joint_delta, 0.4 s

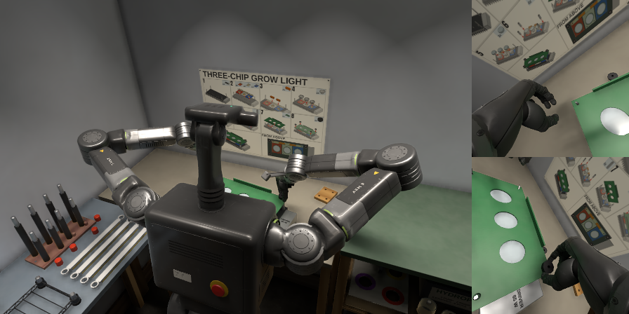R joints 123 37 -118 123 -116 47 -116, 457 -57 99, -1 0 -100, 82 57 -1, 13, tips 15 27 124, 15 66 125, 7 44 67, -9 40 59, -21 39 54. L joints 130 65 -117 121 70 -64 60, 494 269 153, 0 0 -100, -100 2 0, 18, tips 15 -30 125, 24 -63 126, 6 -63 125, -10 -40 66, -21 -39 60. Torso joints 188. Base. Camera -460 -323 896, 76 37 -54, 39 -92 -7

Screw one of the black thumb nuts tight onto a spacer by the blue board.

R472366558488499848999487t500508498i501492498m500501498r499502498l500501499 L501500500500501499500500t500500500i500500500m500500500r500500500l500500500 B500500500
